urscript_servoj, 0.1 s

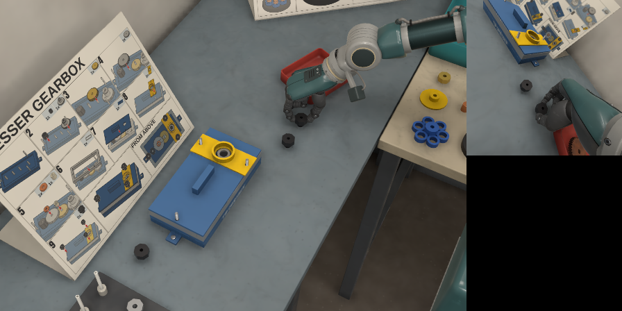R joints 90 84 -114 104 91 -30 -12, 482 -356 25, 0 0 -100, 88 47 0, 11, tips 15 28 124, 15 65 125, 7 43 66, -10 40 58, -21 40 53. Torso joints 708. Base. Camera 171 486 1043, 30 -53 -79, -87 -50 0
servoj([1.5665, 1.4666, -1.9865, 1.8155, 1.5904, -0.5220, -0.2051])
rq_move(227)
set_thumb([0.015, 0.028, 0.124])
set_index([0.015, 0.065, 0.125])
set_middle([0.007, 0.043, 0.066])
set_ring([-0.010, 0.040, 0.058])
set_little([-0.021, 0.040, 0.053])
set_torso([0.708])
set_base([0.000, 0.000, 0.0000])

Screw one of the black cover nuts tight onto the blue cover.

servoj([1.5783, 1.4741, -1.9728, 1.8240, 1.5980, -0.5477, -0.2102])
rq_move(255)
set_thumb([0.017, 0.046, 0.119])
set_index([0.018, 0.048, 0.120])
set_middle([0.007, 0.043, 0.063])
set_little([-0.021, 0.041, 0.052])
set_base([0.000, 0.000, 0.0004])
